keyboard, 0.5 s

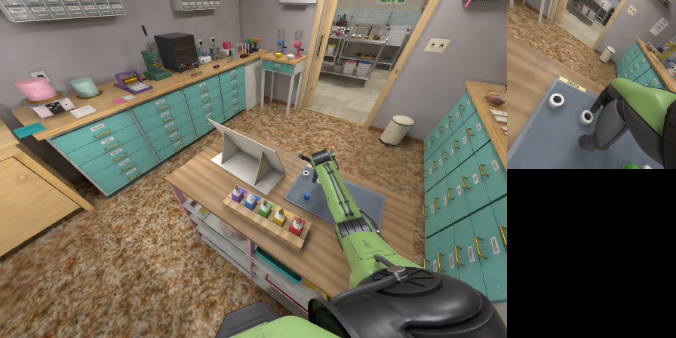R 319 631 555, 0 100 0, 70 1 72, 30, tips 15 15 124, 15 78 125, 7 44 74, -10 40 66. Base. Head -17 46. Camera 709, 0 72 70, 100 0 0

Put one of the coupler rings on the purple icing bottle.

> d32 f16 w20 e1 x1
